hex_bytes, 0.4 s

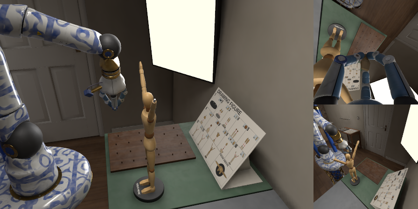R -162 445 796, -7 95 32, -18 -32 93, 8, tips 0 -12 145, 10 5 145, -11 6 145. Base. Camera 828, -1 49 87, 100 2 0

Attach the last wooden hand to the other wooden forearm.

83C6553B96F480F7F7FFF8008008007F68157FD800800800800800800
